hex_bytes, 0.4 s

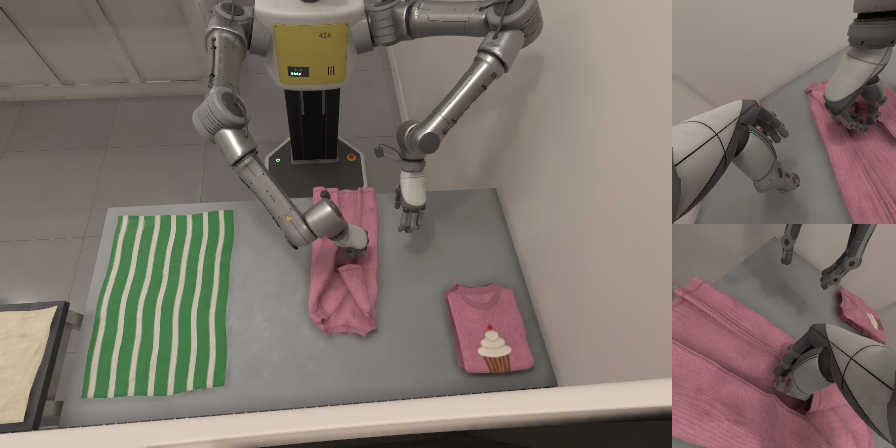R 60 1008 430, -20 98 4, 98 20 -5, 2, tips 17 41 135, 25 59 135, 6 59 135, -12 60 131. L 209 919 487, -6 99 -8, -17 7 98, 59, tips 12 -13 134, 24 -89 135, 6 -89 135, -11 -89 131. Base. Camera 1844, 3 89 45, 100 -3 0

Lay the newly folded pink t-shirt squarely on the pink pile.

7D37A561B6CE800875EC47F87DE7F78038027FD8008297FF7FE8288008008008008008008006C2800800800800800800800800800800800800800800800
